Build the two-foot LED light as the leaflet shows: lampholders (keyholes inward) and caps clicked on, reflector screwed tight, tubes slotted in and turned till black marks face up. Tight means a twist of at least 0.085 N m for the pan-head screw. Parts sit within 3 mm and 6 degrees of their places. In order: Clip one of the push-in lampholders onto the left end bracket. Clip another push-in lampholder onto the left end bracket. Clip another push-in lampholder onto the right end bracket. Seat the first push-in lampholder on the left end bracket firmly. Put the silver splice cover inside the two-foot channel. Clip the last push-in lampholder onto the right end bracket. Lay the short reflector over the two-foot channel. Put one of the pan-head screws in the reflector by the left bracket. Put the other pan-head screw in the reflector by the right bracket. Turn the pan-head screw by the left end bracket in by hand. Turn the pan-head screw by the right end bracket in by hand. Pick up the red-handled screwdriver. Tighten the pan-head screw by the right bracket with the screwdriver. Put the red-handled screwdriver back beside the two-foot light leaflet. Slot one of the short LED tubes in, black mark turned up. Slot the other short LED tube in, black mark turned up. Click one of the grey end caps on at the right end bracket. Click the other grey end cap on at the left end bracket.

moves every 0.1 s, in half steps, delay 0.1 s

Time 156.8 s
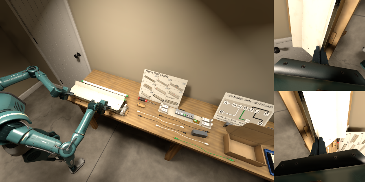C550 R442733401535579551531439573002e399699302 L347734440509579561471560426002e283676449

hold
hold
R502514498 L502512500500500500500
R502526496 L506526500500502500500
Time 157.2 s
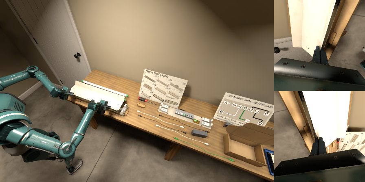C550 R442733401535578551531439573002e399699302 L347734439509579561471561426002e283676449

R504532496500502500500 L508532502
R504526498 L506526502
L502514500
R498502498 L500504500
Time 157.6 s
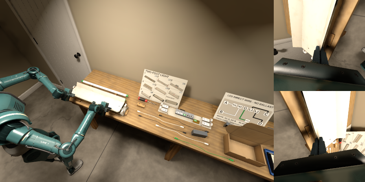C550 R443739400536579550531439573002e398701302 L348740440510579560470560426002e283679448

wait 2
L500498500502500500500
R500498500502500500500
R500504502 L500504502
R498514504 L500514504
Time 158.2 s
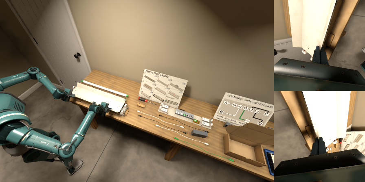C550 R442739400536579550531439573002e398701302 L348741440510579560470560426002e283679448

R498522506 L498522504500500500500
R498522504 L498524502
R498516500 L500518500
hold
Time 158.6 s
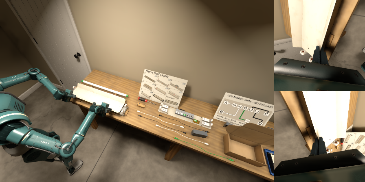C550 R442744401536579550531439573002e397703302 L348745441510579560470560426002e283681448

R500500500 L500500498
hold
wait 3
R500496502
L500498500
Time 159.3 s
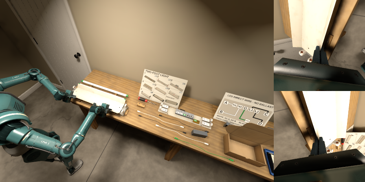C550 R442745401536579550531439573002e397703302 L348746440510579560470560426002e283682447

hold
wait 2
R500500500500500500500 L502502498500500500500
R502504500 L502504498
R500506500500500502500 L500508498
